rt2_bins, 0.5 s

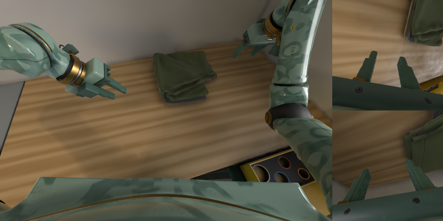R 614 -299 947, 34 6 -94, -17 99 0, 68. L 416 167 940, 22 -42 -88, 15 -88 46, 40. Base. Camera 168 1 1269, 49 1 -87, 2 -100 0

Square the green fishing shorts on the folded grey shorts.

0 141 148 122 130 123 131 120 128 128 128 128 128 128 162 128 128 128
